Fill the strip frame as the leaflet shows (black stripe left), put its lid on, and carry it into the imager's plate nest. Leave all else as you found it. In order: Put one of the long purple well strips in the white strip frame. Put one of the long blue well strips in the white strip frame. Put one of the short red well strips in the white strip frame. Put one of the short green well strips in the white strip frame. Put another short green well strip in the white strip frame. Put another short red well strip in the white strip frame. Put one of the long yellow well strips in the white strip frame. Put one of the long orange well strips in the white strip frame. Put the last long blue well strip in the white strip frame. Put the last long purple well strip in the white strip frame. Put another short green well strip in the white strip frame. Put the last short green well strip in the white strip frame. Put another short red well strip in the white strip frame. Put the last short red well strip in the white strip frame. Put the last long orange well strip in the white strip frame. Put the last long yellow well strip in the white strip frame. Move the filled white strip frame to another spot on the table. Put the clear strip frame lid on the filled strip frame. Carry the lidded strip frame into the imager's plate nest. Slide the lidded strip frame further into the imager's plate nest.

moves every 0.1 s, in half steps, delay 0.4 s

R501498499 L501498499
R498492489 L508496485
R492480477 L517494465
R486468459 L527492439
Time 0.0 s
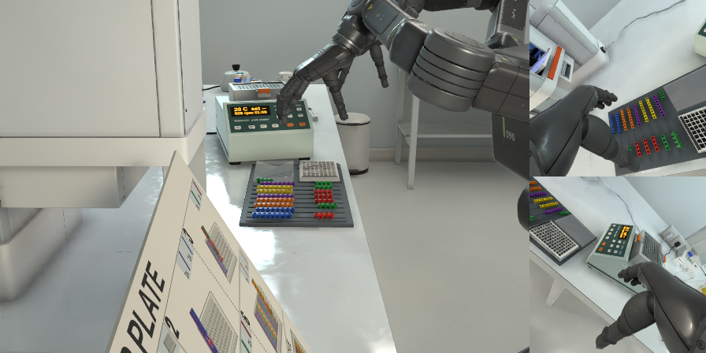C518 R558567629500600500401500488096t515488623i521606624m504606625r487607622l472604602e655517661 L522567538500600500599500512096t515512623i521394624m504394625r487393622l472396602e565535465

R479458446 L537490416
R478458444e453482503 L541488401
R482464454e459490506 L546486394
R490476471e474496505 L547486393
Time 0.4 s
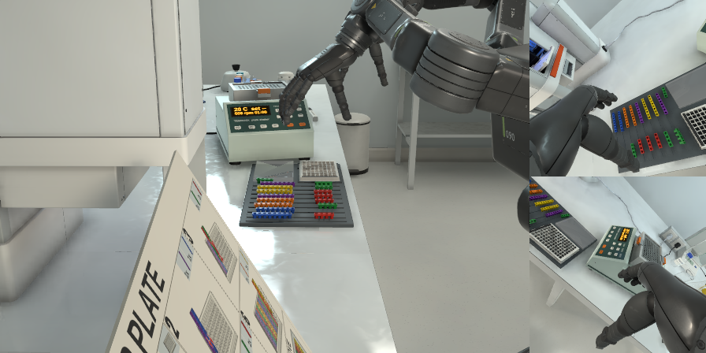C518 R557565627500600500401500488096t515488623i521606624m504606625r487607622l472604602e654516661 L524566535500600500599500512096t515512623i521394624m504394625r487393622l472396602e565535462

Re490496501 L549484391
L549486394
L546486400e572508419
L539490414
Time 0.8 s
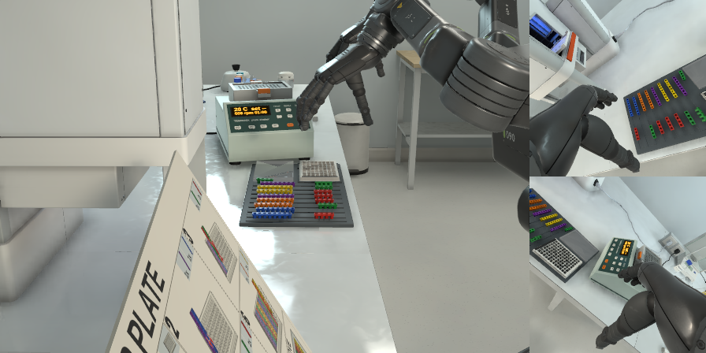C518 R553558618500600500401500488096t515488623i521606624m504606625r487607622l472604602e646511660 L532564516500600500599500512096t515512623i521394624m504394625r487393622l472396602e572537446

L530492433
L520496457
hold
hold
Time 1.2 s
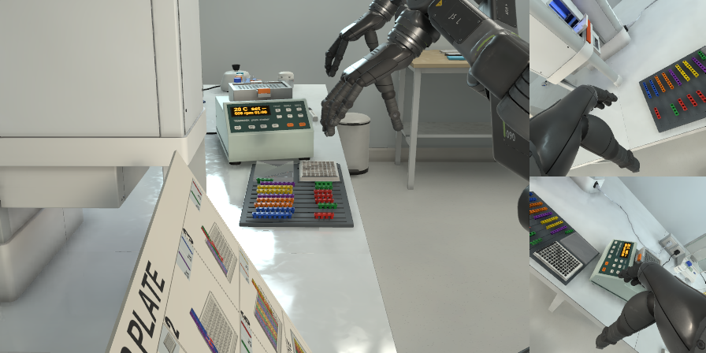C518 R552557617500600500401500488096t515488623i521606624m504606625r487607622l472604602e644511660 L541562496500600500599500512096t515512623i521394624m504394625r487393622l472396602e585539428

hold
hold
L500498497
R501496499
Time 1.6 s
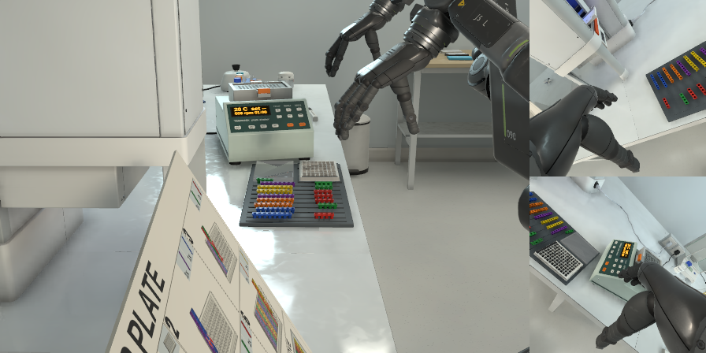C518 R553558617500600500401500488096t515488623i521606624m504606625r487607622l472604602e644510661 L544561489500600500599500512096t515512623i521394624m504394625r487393622l472396602e593540421

L500496497
R501496499
hold
hold
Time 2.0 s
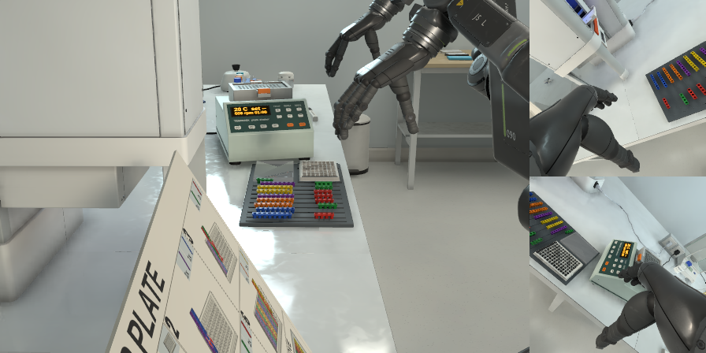C518 R553558617500600500401500488096t515488623i521606624m504606625r487607622l472604602e644510660 L544561489500600500599500512096t515512623i521394624m504394625r487393622l472396602e592540421

hold
B500495496
B499483486
B497469474
B496457464
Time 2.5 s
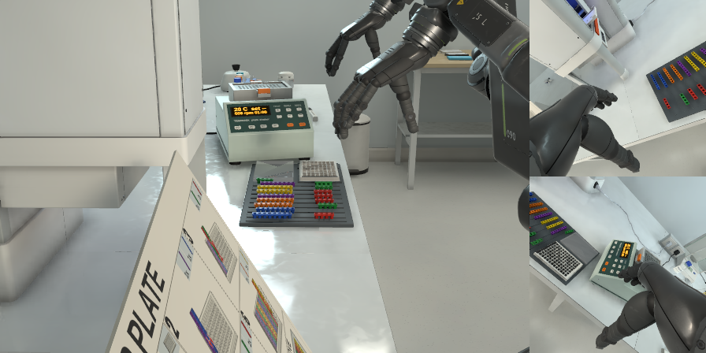C518 R553557617500600500401500488096t515488623i521606624m504606625r487607622l472604602e644510660 L544561488500600500599500512096t515512623i521394624m504394625r487393622l472396602e592540421

L502496514 B496452460
B496454462
B497466471
B499482484
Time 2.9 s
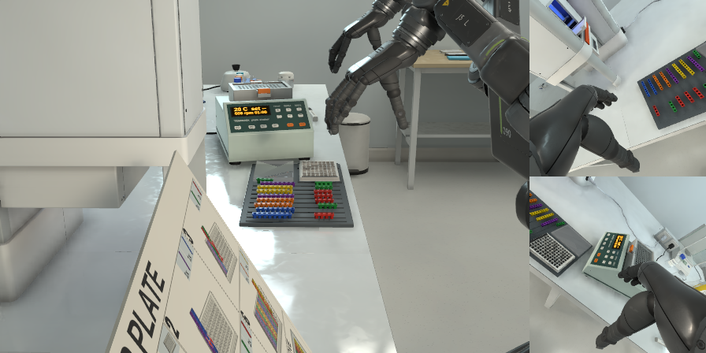C518 R556557629500600501400500493096t515488623i521606624m504606625r487607622l472604602e649510667 L541561501500600501600500507096t515512623i521394624m504394625r487393622l472396602e587540430

hold
hold
hold
hold
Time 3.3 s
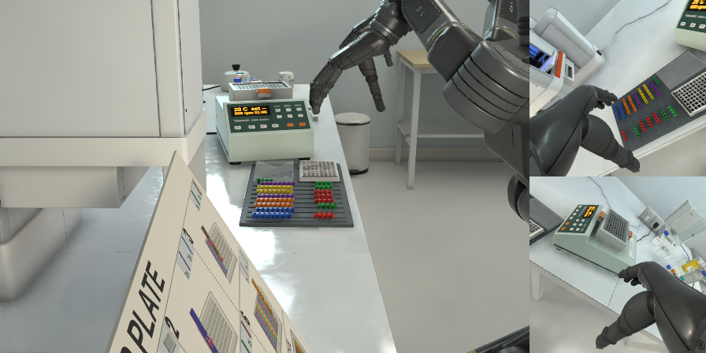C518 R565558658500600499400500503096t515488623i521606624m504606625r487607622l472604602e661510684 L538560532500600499600500497096t515512623i521394624m504394625r487393622l472396602e576540455

hold
hold
hold
hold
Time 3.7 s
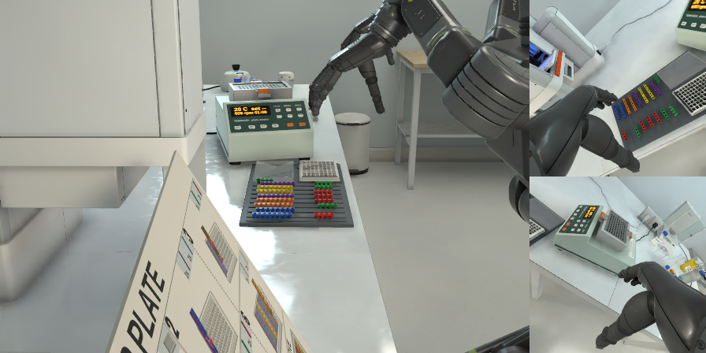C518 R565557655500600500400500503096t515488623i521606624m504606625r487607622l472604602e662510685 L537561529500600500600500497096t515512623i521394624m504394625r487393622l472396602e575540456

hold
Li499500500m500508500r500502501
Li497500500m500530494r500525500l501510505
Li495500500m501553474r501555484l504540505
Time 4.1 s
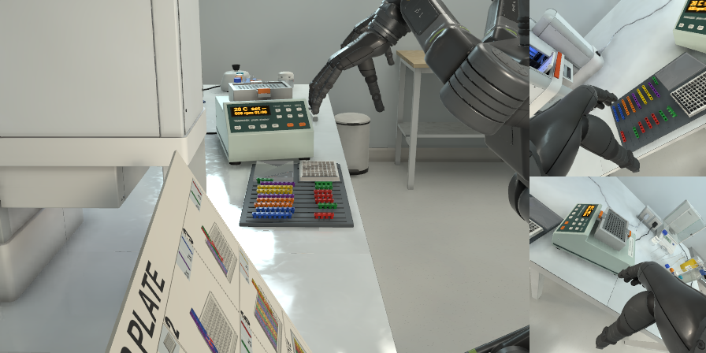C518 R565557657500600500400500503096t515488623i521606624m504606625r487607622l472604602e663510686 L537561531500600500600500497096t515512623i521394624m504394625r487393622l472396602e575540457

Li495500500m502552453r502560458l507562484
Lm502531457r502539446l506553457
Ll503526456
Ll500503472
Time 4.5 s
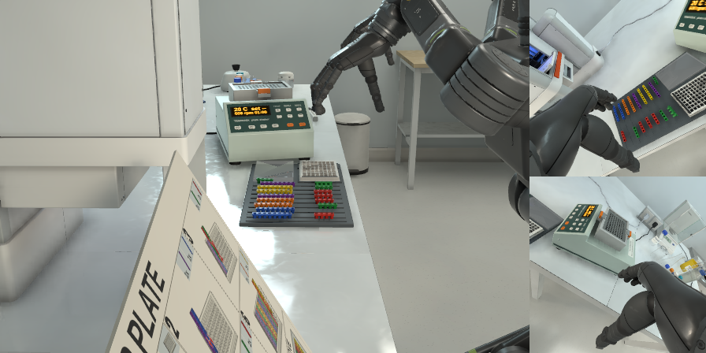C518 R565557656500600500400500503096t515488623i521606624m504606625r487607622l472604602e663510686 L537561531500600500600500497093t515512623i519394624m504414623r487408623l472401605e575540457

Lm500500497r500500496l500499492
Lm500500499l501500498
Ll501500498
hold
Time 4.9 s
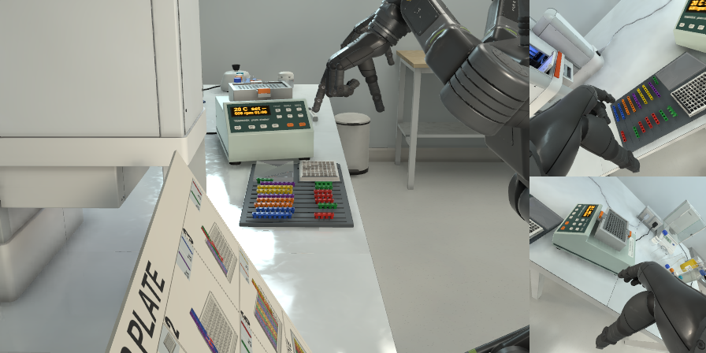C518 R565557656500600500400500503096t515488623i521606624m504606625r487607622l472604602e663510686 L537561531500600500600500497072t515512623i515395624m506456576r490460568l479462566e575540457

Li500502501
L491508505t500494502i500510502
L480526514t500489502
L461546526t500489501
L448564535t500497501i500502501r500500499
L436576543t500489501i500513501m500500498r500500497l500499498
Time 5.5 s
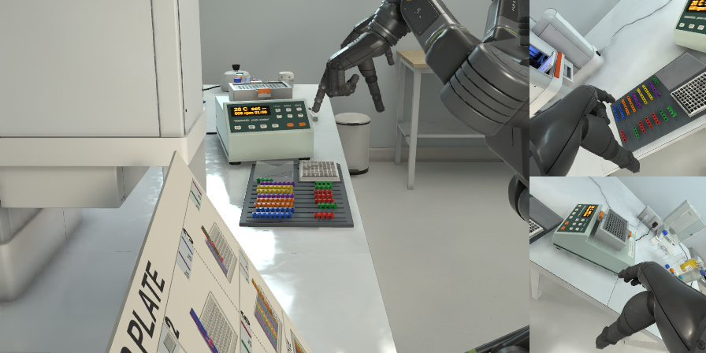C518 R565557656500600500400500503096t515488623i521606624m504606625r487607622l472604602e663510686 L537561531500600500600500497072t515512623i515395624m506456575r490460567l479461560e575540457

L433582546t500500499i500501500m500500499r501500500l500500499
L429584547t500490500i500508500m500500499r500500499l500500499
L429586547501502501500t500481499i501516499m500500497r500500497l500500498e468536541
L433584546t500501500i500498500m500500501r500500501l500500501
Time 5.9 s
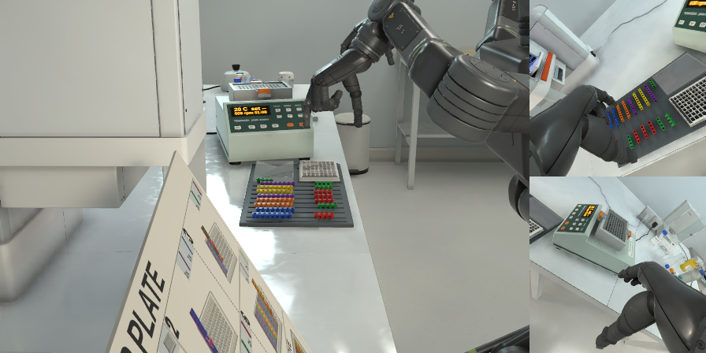C518 R565557656500600500400500503096t515488623i521606624m504606625r487607622l472604602e663510686 L529570536500600500600500497058t515503625i515405626m506456575r490460566l479461560e571544460

L438576542t500509499i500490499
L448564535r500500502
L460548527r500500501
L474530516
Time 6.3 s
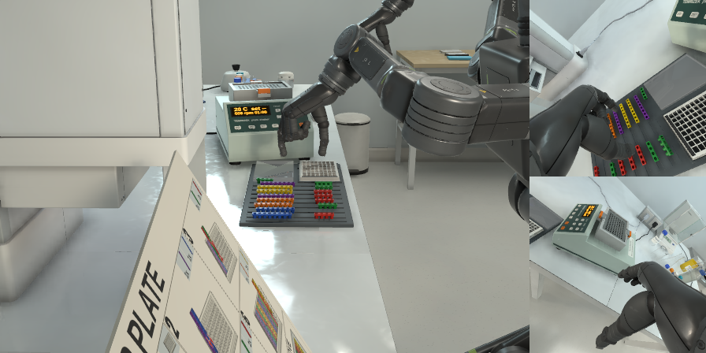C518 R565557656500600500400500503096t515488623i521606624m504606625r487607622l472604602e663510686 L516587546501600500600499496034t515487626i516421627m506456572r490460564l478461558e564552468

hold
hold
hold
hold
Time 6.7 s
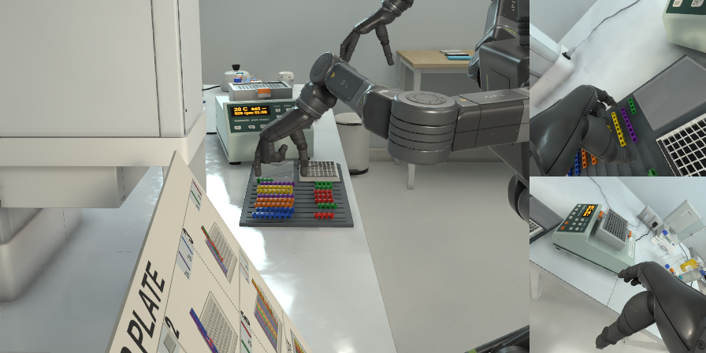C518 R565557656500600500400500503096t515488623i521606624m504606625r487607622l472604602e663510686 L506599552501600500600499496054t515500625i515406626m506456574r490460566l478461560e559558476

L501500499
L501514499
L501528499
L501524499
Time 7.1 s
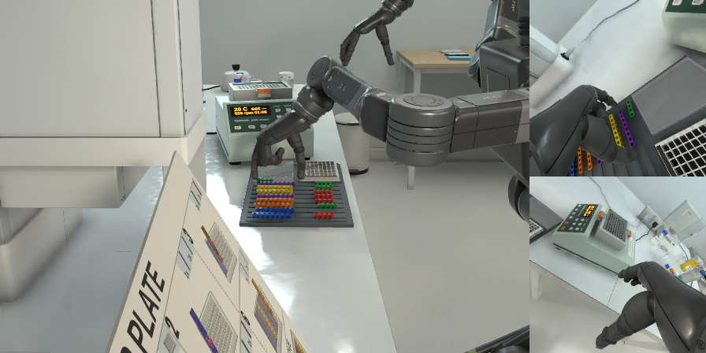C518 R565557656500600500400500503096t515488623i521606624m504606625r487607622l472604602e663510686 L505600553500600500600500496055t515501624i515406626m506456574r490460566l478461560e558559477

L501510499
hold
hold
Lt500495500i500504500
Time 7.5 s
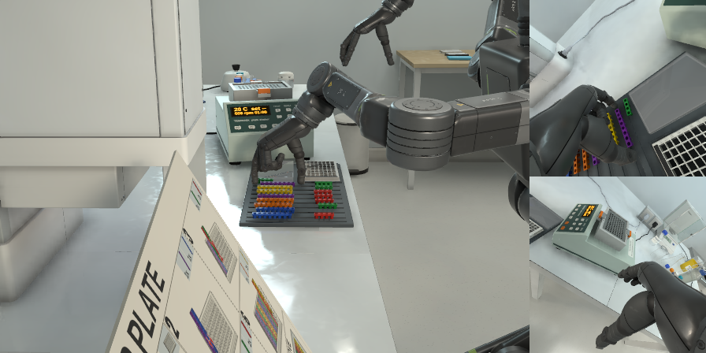C518 R565557656500600500400500503096t515488623i521606624m504606625r487607622l472604602e663510686 L505603553500600500600500496055t515501624i515406626m506456574r490460566l478461560e558560477

Lt500490500i500510500
Lt500496500i500503500m500500499r500500499l501500499
Lt500495500i500504500m500500497r500500497l501499498
L500494497t500495500i500504500l501500497
L500480497m500500497r500500497
L511468503t500495500i500504500m500500497r500499498l500500498
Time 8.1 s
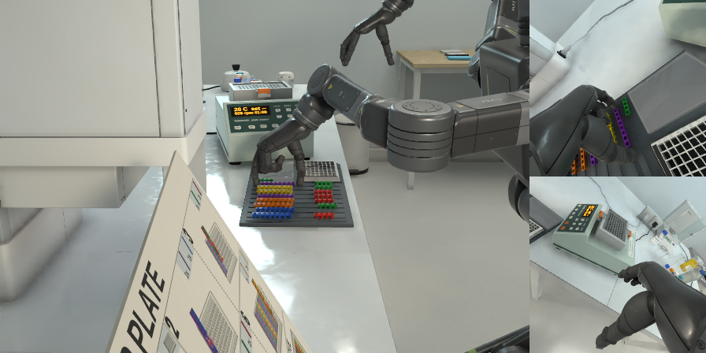C518 R565557656500600500400500503096t515488623i521606624m504606625r487607622l472604602e663510686 L505604553500600500600500496049t515497624i515410626m506456574r490460566l478461560e558561477

L532462514t500495500i500505500r500499498
L560470526m500500498l500499499e495480510
L584484537r500499499l500499499e494484514
L591496538e491492520
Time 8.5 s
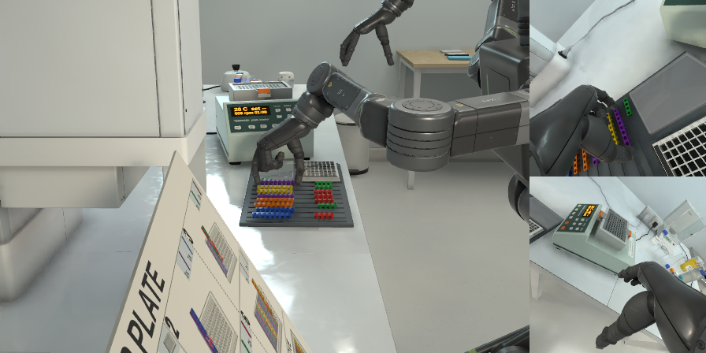C518 R565557656500600500400500503096t515488623i521606624m504606625r487607622l472604602e662510686 L505602553500600500600500496046t515495624i515411625m506456571r490460563l479461557e558561477

L581500534e491498522
L559506524e491502520
L535510514
L515514505
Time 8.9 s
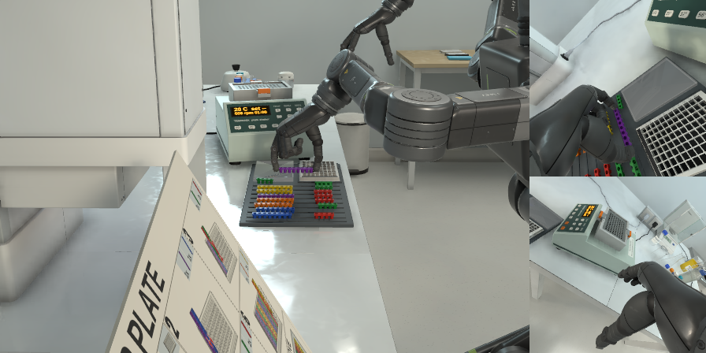C518 R565557656500600500400500503096t515488623i521606624m504606625r487607622l472604602e663510686 L517597559500600500600500496046t515495624i515412625m506456568r490459561l479460555e558557479

hold
hold
L501498499
hold
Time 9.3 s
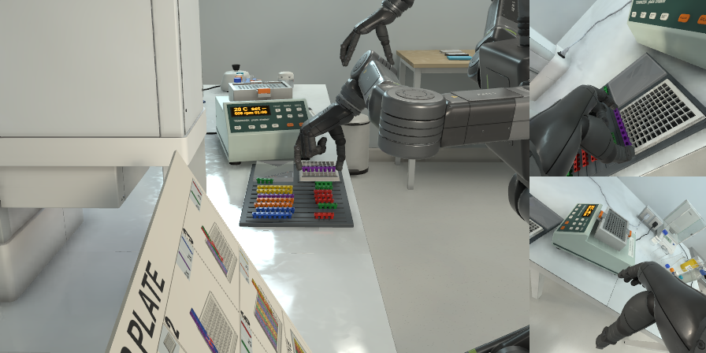C518 R565557656500600500400500503096t515488623i521606624m504606625r487607622l472604602e662511686 L527599563500600500600500496046t515495624i515412625m506456568r490459561l479460555e556557482

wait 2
L501500499
L500504500
L500508500
L500510500
hold
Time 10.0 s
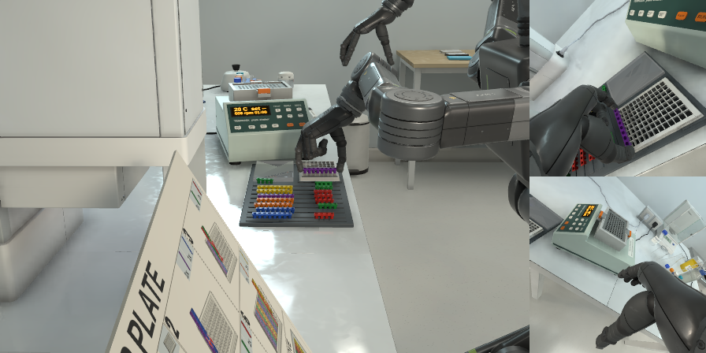C518 R565557656500600500400500503096t515488623i521606624m504606625r487607622l472604602e663511686 L528600563500600500600500496046t515495624i515412625m506456568r490459561l479460555e556558483

hold
hold
Lt500496500i500503500
Lt500499500i500501500
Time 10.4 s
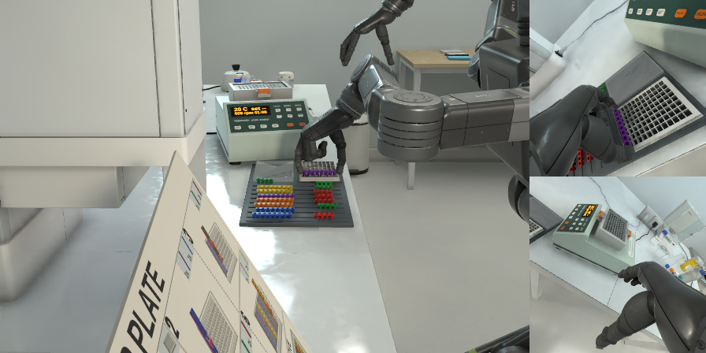C518 R565557657500600500400500503096t515488623i521606624m504606625r487607622l472604602e663511686 L527601564500600500600500496046t515495624i515412625m506456568r490459561l479460555e556559483

Lt500501500i500499500
Lt500502500i500499500
Lt500502500i500498500
Lt500503500i500497500
Lt500505500i500495500m500500501r500500501l500500501
Lt500504500m500500503r500500502l500500502
Li500498500m500500504
Lm500500504r500500502l500500502
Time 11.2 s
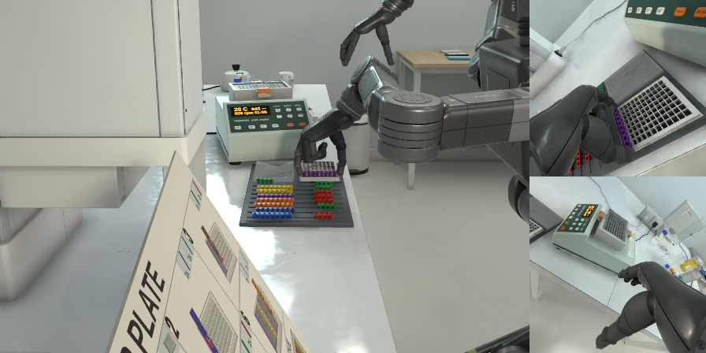C518 R565557656500600500400500503096t515488623i521606624m504606625r487607622l472604602e663511686 L528601564500600500600500496048t515496624i515410625m506456568r490459561l479460555e556559483

Lm500500503r500500502
L501492499
L500484497l500501501
L493478487r500501501
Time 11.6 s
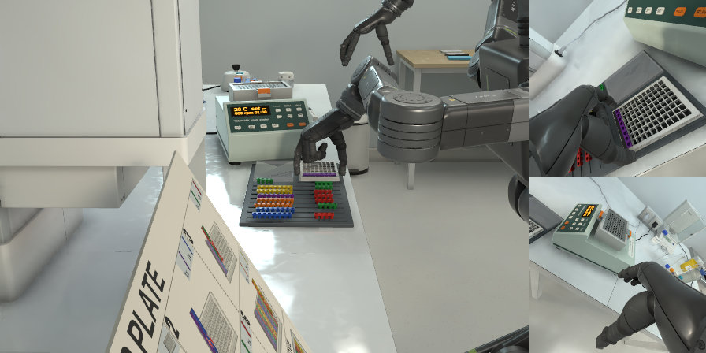C518 R565557657500600500400500503096t515488623i521606624m504606625r487607622l472604602e663511686 L528601564500600500600500496055t514501624i515406625m506456571r490459563l478460557e556559483

L485480470
L473488445l501500501
L467494427r500500501l501500501
L460498414e538500429
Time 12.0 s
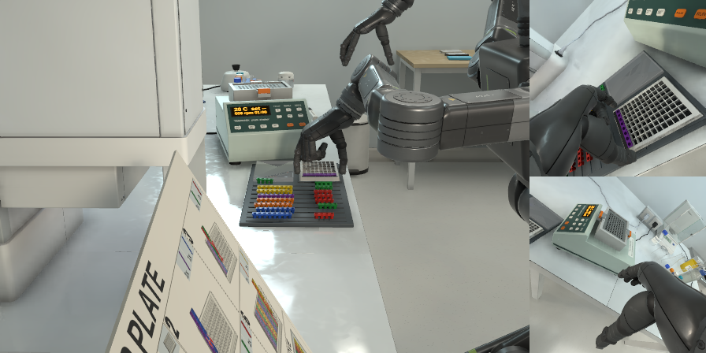C518 R565557656500600500400500503096t515488623i521606624m504606625r487607622l472604602e663511686 L528600564500600500600500496055t514501624i515406625m506456574r490459565l478460558e556559483

L456498409e542498431
L453500407e546500429
L453500407
L455500405
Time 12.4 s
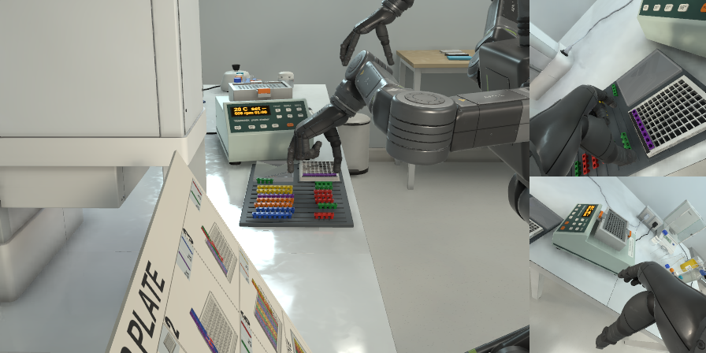C518 R565557656500600500400500503096t515488623i521606624m504606625r487607622l472604602e663510686 L523598555500600500600500496055t515501624i515406625m506456574r490460566l479460559e559558475

L455500408
L459500412
L463500422
L471504440
